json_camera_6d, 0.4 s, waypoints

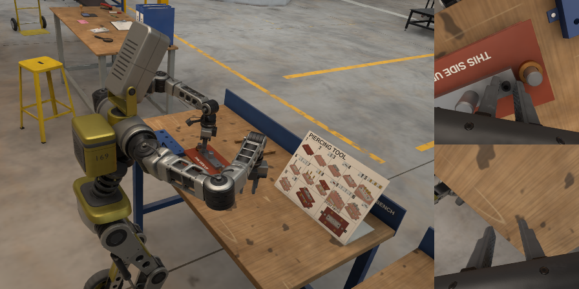R 111 168 1379, -10 85 51, 99 6 10, 35. L -60 17 1719, -14 85 51, 5 -51 86, 22. Base. Camera 1032, 10 -85 -51
{"right": {"position": [0.111, 0.168, 1.379], "rotation": [-0.058, -0.517, 0.854, 0.993, 0.057, 0.102], "gripper": 0.035}, "left": {"position": [-0.060, 0.017, 1.719], "rotation": [-0.989, -0.148, -0.031, 0.049, -0.511, 0.858], "gripper": 0.022}, "base": [0.000, 0.000, 0.000]}

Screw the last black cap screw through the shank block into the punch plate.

{"right": {"position": [0.111, 0.168, 1.379], "rotation": [-0.058, -0.518, 0.854, 0.993, 0.057, 0.102], "gripper": 0.035}, "left": {"position": [-0.060, 0.017, 1.718], "rotation": [-0.670, 0.286, -0.685, -0.731, -0.415, 0.542], "gripper": 0.022}, "base": [0.000, 0.000, 0.000]}
